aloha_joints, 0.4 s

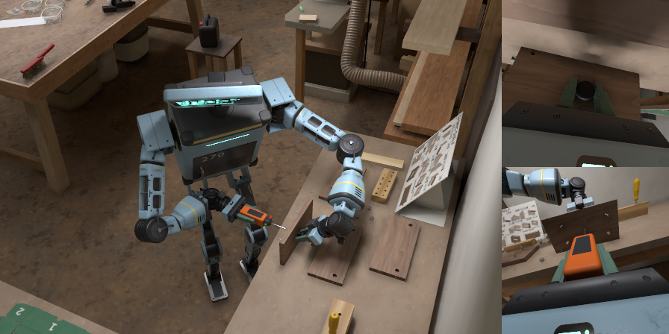R joints 76 23 -123 125 -62 -81 -79, 320 39 844, 78 63 1, 63 -78 -1, 42. L joints 105 36 -96 74 128 -87 -109, 477 168 840, -54 -45 -71, 64 -77 0, 30. Torso joints 405. Base. Camera 1560 -361 2312, -70 22 -68, 35 94 -5
[1.829, 0.633, -1.682, 1.297, 2.232, -1.513, -1.898, 0.28, 1.332, 0.400, -2.148, 2.188, -1.074, -1.418, -1.387, 0.38, 0.405, 0.000, 0.000, 0.000]

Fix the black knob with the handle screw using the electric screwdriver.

[1.826, 0.639, -1.681, 1.323, 2.229, -1.499, -1.883, 0.00, 1.349, 0.383, -2.147, 2.172, -1.057, -1.419, -1.374, 0.29, 0.405, 0.000, 0.000, 0.000]
